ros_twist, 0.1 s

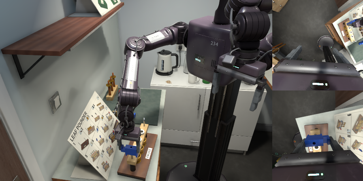R 576 -59 168, 1 4 -100, 59 -81 -3, 78. L 432 301 575, 0 0 -100, 0 -100 0, 110. Base. Camera 975 542 930, -52 -68 -52, -78 62 -4

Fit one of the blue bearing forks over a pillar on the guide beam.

right_twist: {linear: {x: 0.000, y: 0.000, z: -0.020}, angular: {x: -0.03, y: 0.02, z: 0.00}}
right_gripper: {position: 0.072}
left_twist: {linear: {x: 0.000, y: 0.000, z: 0.000}, angular: {x: 0.00, y: 0.00, z: 0.00}}
left_gripper: {position: 0.110}
cmd_vel: {linear: {x: 0.000, y: 0.000}, angular: {z: 0.00}}
